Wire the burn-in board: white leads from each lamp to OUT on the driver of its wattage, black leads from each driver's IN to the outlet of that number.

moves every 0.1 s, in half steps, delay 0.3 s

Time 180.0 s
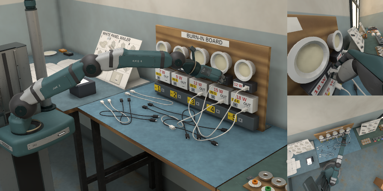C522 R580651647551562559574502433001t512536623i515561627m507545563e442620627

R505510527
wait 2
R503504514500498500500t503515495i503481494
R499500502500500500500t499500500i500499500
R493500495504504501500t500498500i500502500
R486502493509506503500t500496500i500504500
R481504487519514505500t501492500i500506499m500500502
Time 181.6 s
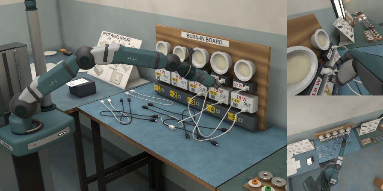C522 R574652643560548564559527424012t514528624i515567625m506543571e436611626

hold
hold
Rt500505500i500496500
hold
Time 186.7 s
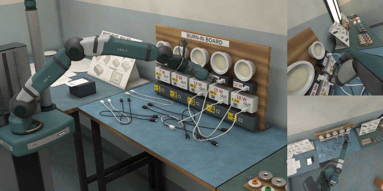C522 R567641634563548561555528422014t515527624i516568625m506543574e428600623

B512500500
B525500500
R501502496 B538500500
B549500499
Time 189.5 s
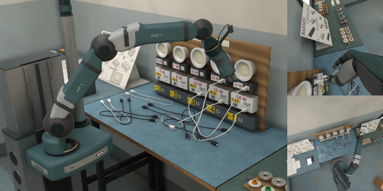C522 R580627600549562561507568427014t515527624i516568625m506543574e461589580

R413582574485528556500
R424592572481524553500
R434602569476520547500
R443610566475516540500
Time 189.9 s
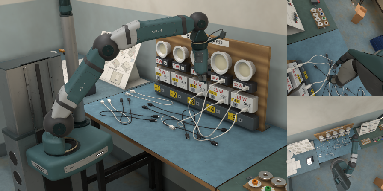C522 R557636614532579552460561431014t515527624i516568625m506543574e464591587

R449616564472514535500
R454616562471512532500
R456618561470512529500
R460612556469510525500
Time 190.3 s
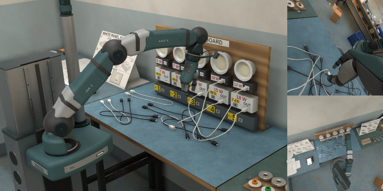C522 R544653626513592537436537432014t515527624i516568625m506543574e470600597

R475572533479506516500
R490528511
hold
hold
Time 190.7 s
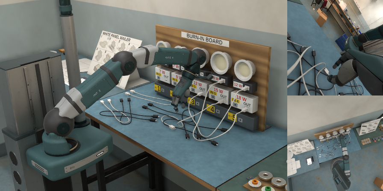C522 R532680640494599514424504435014t515527624i516568625m506543574e477616610

hold
hold
R501498498
hold
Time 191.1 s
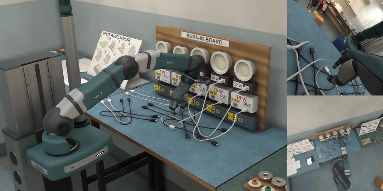C522 R531684641491599510424500435014t515527624i516568625m506543574e478620612

hold
hold
R497526501
R493550502500498500500
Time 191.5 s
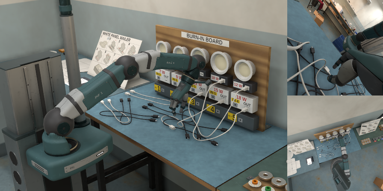C522 R531684641491599510424500435014t515527624i516568625m506543574e478620612

R486556497
R478542490
R471526481
R470514478500502500500
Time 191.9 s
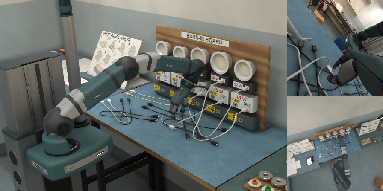C522 R531689641491599510424500435014t515527624i516568625m506543574e479620613

R478518483
R490526492
R497520497
R498508499
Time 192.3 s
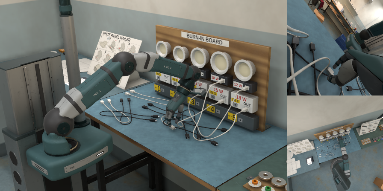C522 R525696637491599510424500435014t515527624i516568625m506543574e476615611

hold
hold
hold
Rt500499501
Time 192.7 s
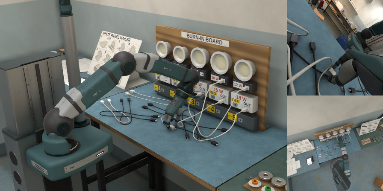C522 R524699637491599510424500435014t515526624i516567625m506543574e476615611

hold
Ri499500501
Ri499500500
hold
Rt499505500i500493500
Ri500495500
R500502500t500506500i501494500
Rt500507500i501493500
Rt500507499
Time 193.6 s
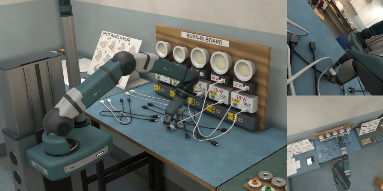C522 R524699637491599510424500435013t515527625i515567626m506543574e476615611

Rt500508499i500498500
Rt500505499i500496499
Rt501509498i501492498
Rt501513496i502487496m501500497
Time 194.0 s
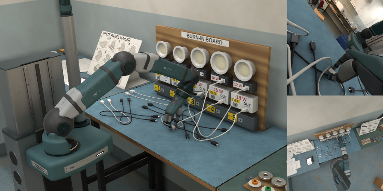C522 R524699637491599511424500435007t515530626i516560626m506543574e476615611

Rt502516495i503485495
R498500499m500500497
R492486493m500500497
R485470488m500500497
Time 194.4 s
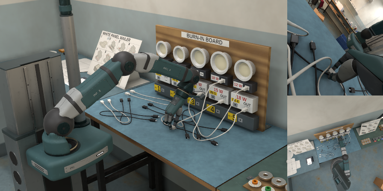C522 R524699637491599510424500435004t515532625i516558626m506544573e476615611

R480456484m500500497
R481458487
R488474491m500500497
hold
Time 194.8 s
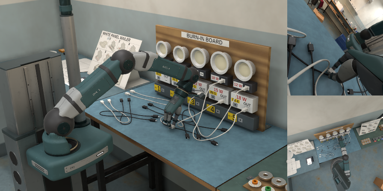C522 R523696635491599511424500435003t515533625i517558626m506544569e475612610

hold
Rm500500497
hold
hold
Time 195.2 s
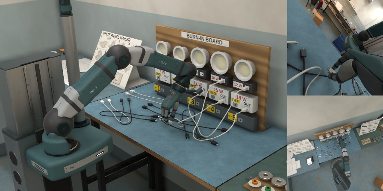C522 R520690634491599511424500435003t515533625i517558626m506544566e472607608

Rm500501499
hold
R498488499503498499500t502517494i502483493
R493442502510490497500t502520493i502480492
R491404507521476495500t502521493i502479492
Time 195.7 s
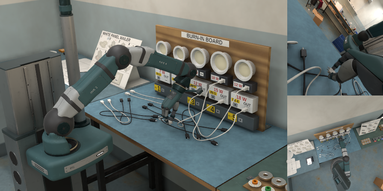C522 R520691634491599511424500435003t515533625i517558626m506544563e472607608

R495412524537454492500
R506448536549434488500
R511472545552424485500
R510480542549420482500
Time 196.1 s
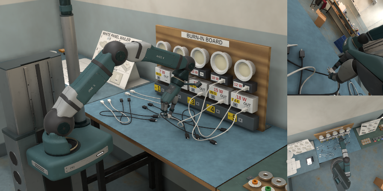C522 R520683634491599515427504432003t515533625i516558626m506545563e467601606

R509488540544418478500
R508492537539418474500
R504496536534416472500
R501502532528414470500
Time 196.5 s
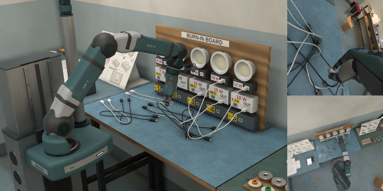C522 R520672644484588544473539412003t514533625i516558626m506545563e459593602

R500510530525414467500
R498514527520416463500
R498520523515416459500
R497528518510416457500
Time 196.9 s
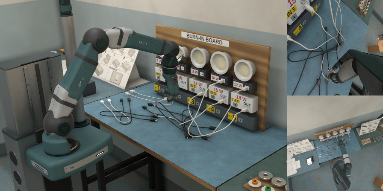C522 R521671652469580551533560427003t514533625i516558626m506545563e452587599

R496536516505416453500
R495542513501418451500
R495548509496422447500
R493556506492426446500
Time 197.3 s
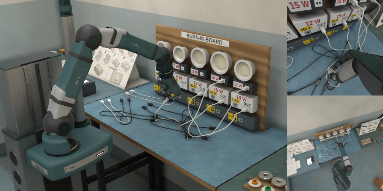C522 R520675656463584539581550469003t514533625i516558626m506545563e446583596

R492564504490438452500
R495568502491454460500
R497562501496476477500
R497550501499492491500
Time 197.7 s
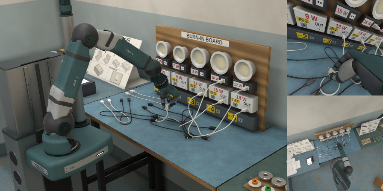C522 R520685658479596520596516521003t514533625i516558626m506545563e443582595

R497528501
R498510499500500500500
hold
hold
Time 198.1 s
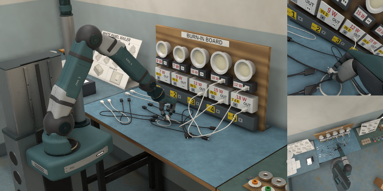C522 R520697658494599514591500541003t514533625i516558626m506545563e447585599

hold
R499504497513516505500
R500506496524534509500t502518494i503482493
R498506493533540510500t503515495i503484494
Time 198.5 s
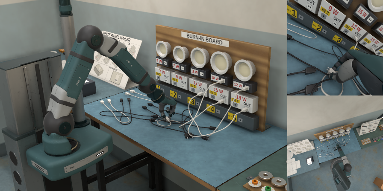C522 R520698658494599514591500542003t514534625i516558626m506545563e447585599

R499508491533540508500t503514496i502486495
R499508491537538505500t503512497i501487496
R498506493539538504500t504511497i501488496
R498508493542536503500t504510497
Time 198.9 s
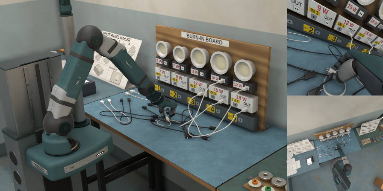C522 R520699658493597525596499528002t513534625i516558626m506545563e447585598

R498510493543532499500i502488496
R500512494544530497500t504509498
R500512494544526495500i501489497
R502514494548524492500m500500501
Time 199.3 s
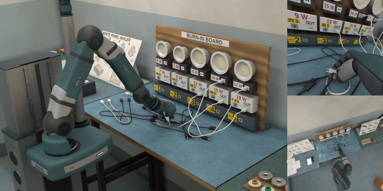C522 R520699657500587550600499502002t512535624i516559627m506545563e448585598

R504514495549522488500t502509498
R507514494549518488500
R507514494547514488500
R504510495531510492500
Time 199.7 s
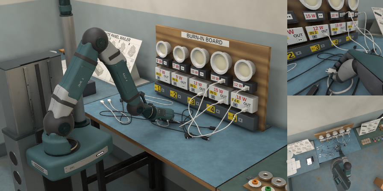C522 R520699657514567573598499482002t514534625i516559627m506545563e453588601

R503506497514504497500
hold
hold
hold
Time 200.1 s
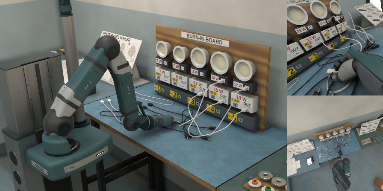C522 R521700657528538588595499470003t515533625i516557626m506545563e462597607

hold
R501500498t501516495i502485495m500500501
R495480492t502523493i503479492
R488456487t503523492i504478491
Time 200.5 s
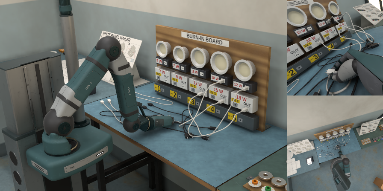C522 R521700657528536589595499470004t515532625i516558627m506545563e463598607

R482440485t503523492m500500499
R482442485
R488464491
R495486496500500500500
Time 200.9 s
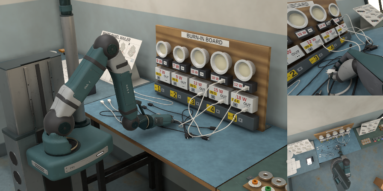C522 R521698656529537589595499469003t514534625i516558627m506545564e459594605

hold
hold
hold
hold
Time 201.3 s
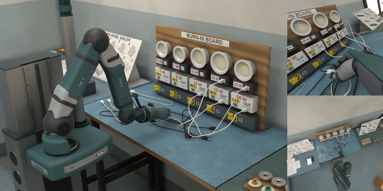C522 R518688653529537588595499469001t515535625i516556626m507545563e452588600

hold
hold
hold
hold
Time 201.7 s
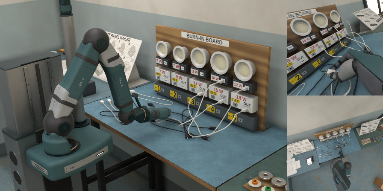C522 R518688653529537588595499469001t515535625i516556626m507545563e453588600

hold
hold
hold
hold
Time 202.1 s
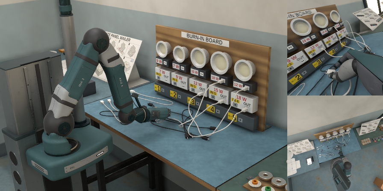C522 R518688653529537588595499469001t515535625i516556626m507545563e453588600

hold
hold
hold
hold
hold
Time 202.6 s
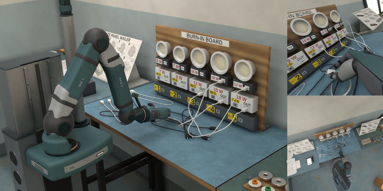C522 R518688653529537588595499469001t515535625i516556626m507545563e453588600

hold
hold
hold
hold
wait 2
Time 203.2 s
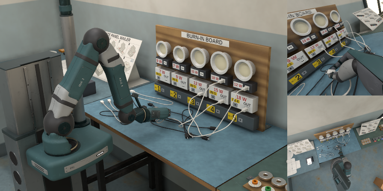C522 R518688653529537588595499469001t515535625i516556626m507545563e453588600

hold
hold
hold
hold
hold
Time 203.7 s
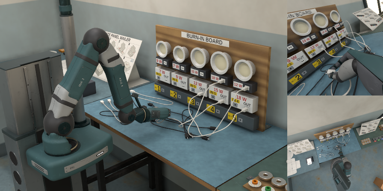C522 R518688653529537588595499469001t515535625i516556626m507545563e453588600

hold
hold
hold
hold
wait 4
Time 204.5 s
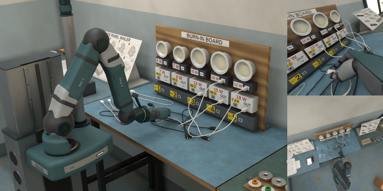C522 R518688653529537588595499469001t515535625i516556626m507545563e453588600

hold
hold
hold
hold
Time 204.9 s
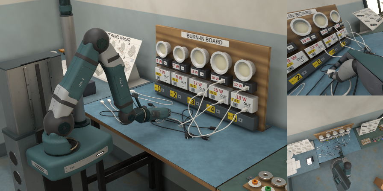C522 R518688653529537588595499469001t515535625i516556626m507545563e453588600

hold
hold
hold
hold
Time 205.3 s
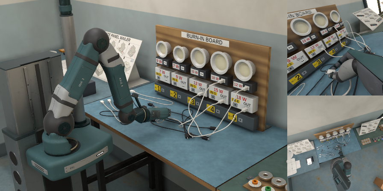C522 R518688653529537588595499469001t515535625i516556626m507545563e453588600

hold
Rt504522492i503480492
hold
hold
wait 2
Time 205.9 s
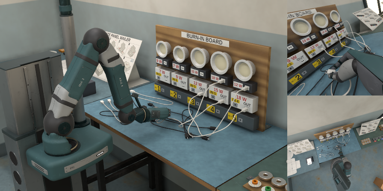C522 R518688653529537588595499469001t515534625i516557626m507545563e453588600

hold
hold
hold
hold
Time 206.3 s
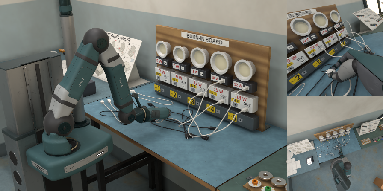C522 R518688653529537588595499469001t516535625i516557626m507545563e453588600

hold
Rt501521492
hold
hold
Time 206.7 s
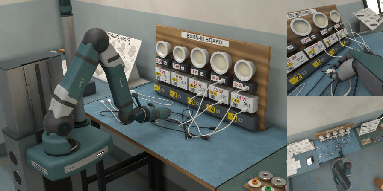C522 R518688653529537588595499469001t517535625i516557626m507545563e453588600

hold
hold
hold
hold
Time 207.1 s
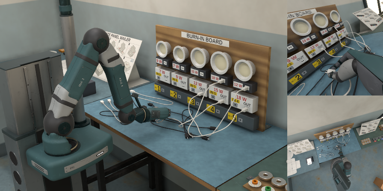C522 R518688653529537588595499469001t516535625i516557626m507545563e453588600

hold
Rt500521492i504478491
hold
hold
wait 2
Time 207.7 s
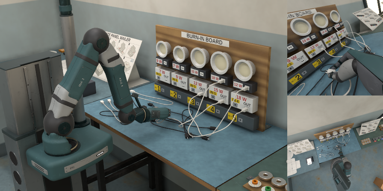C522 R518688653529537588595499469001t516535625i516557626m507545563e453588600

hold
hold
hold
Rt504523492
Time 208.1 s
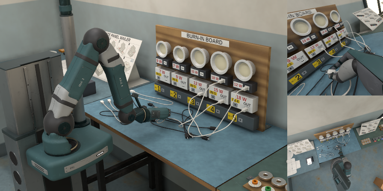C522 R518688653529537588595499469002t513534625i516558626m507545563e453588600

hold
hold
hold
hold
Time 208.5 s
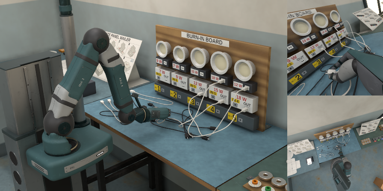C522 R518688653529537588595499469003t513533625i516558627m507545563e453588600

hold
hold
hold
hold
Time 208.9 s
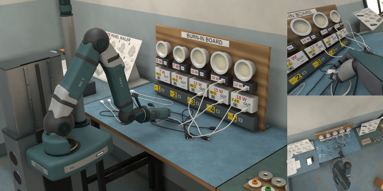C522 R518688653529537588595499469003t514533625i516558627m507545563e453588600

hold
hold
hold
hold
Rt505523492i504479491
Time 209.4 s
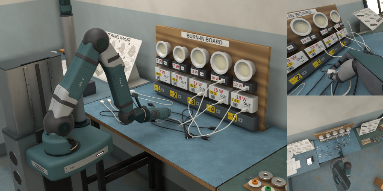C522 R518688653529537588595499469003t514533625i516558627m507545563e453588600

hold
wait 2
Rt501523492
hold
hold
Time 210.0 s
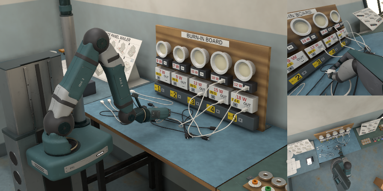C522 R518688653529537588595499469002t517533625i516556626m507545563e453588600

hold
hold
hold
hold
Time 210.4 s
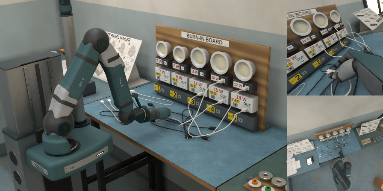C522 R518688653529537588595499469001t516534625i516556626m507545563e453588600

hold
hold
hold
hold
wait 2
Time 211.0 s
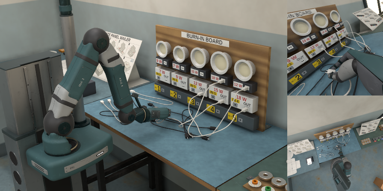C522 R518688653529537588595499469002t515534625i516557626m507545563e453588600

hold
hold
hold
hold
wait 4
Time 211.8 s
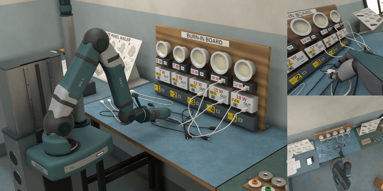C522 R518688653529537588595499469002t515534625i516557626m507545563e453588600

hold
hold
hold
hold
hold
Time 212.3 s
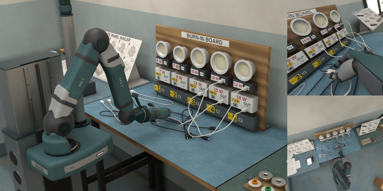C522 R518688653529537588595499469002t515534625i516557626m507545563e453588600

hold
hold
hold
hold
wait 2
